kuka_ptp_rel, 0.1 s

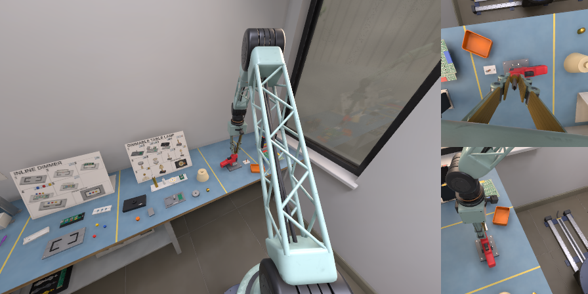R joints 25 50 90 0 40 -10, 811 -360 162, 0 0 -100, 26 96 0, 25. Torso joints 221. Camera 57 169 866, 71 -38 -59, -47 -88 0

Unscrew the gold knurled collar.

PTP_REL {A1 0.00, A2 -0.01, A3 0.00, A4 -0.02, A5 0.00, A6 -8.45}
GRIP(0.0)
